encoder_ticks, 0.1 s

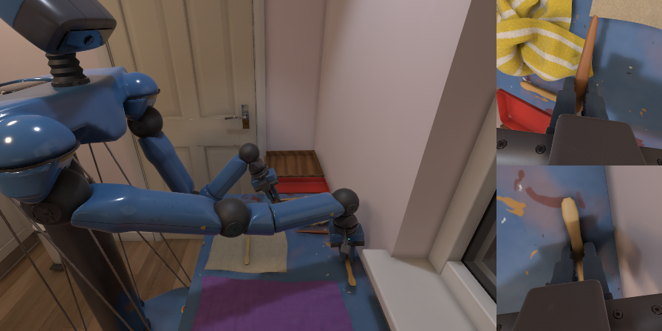R joints -17 62 30 -2 -83 -69, 741 -19 835, 16 0 -99, 99 -7 16, 13. L joints 1 13 127 0 -114 -91, 524 223 887, 42 0 -91, -91 0 -42, 13. Torso joints 555. Base. Camera 494 -612 1504, -7 87 -48, 100 6 -5
1851,2752,2392,2020,1099,1268,13,2060,2191,3490,2051,747,1014,13,555,0,0,2048

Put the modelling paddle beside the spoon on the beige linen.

1850,2740,2425,2021,1077,1268,10,2060,2191,3490,2051,747,1014,9,555,0,0,2048
